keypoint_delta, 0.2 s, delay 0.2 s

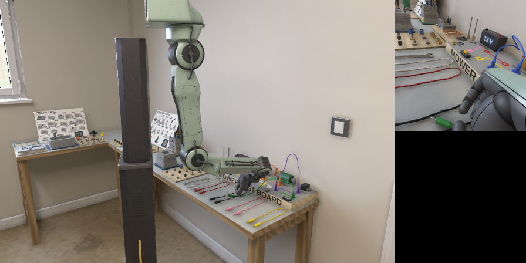R 205 654 1359, -42 91 7, 16 0 99, 5, tips 22 39 128, 24 74 131, 8 53 89, -13 49 80. Base. Camera 671, 0 23 97, 100 0 0

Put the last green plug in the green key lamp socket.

R501512499502500504501500495t500500500i499501500m500500500r500500500
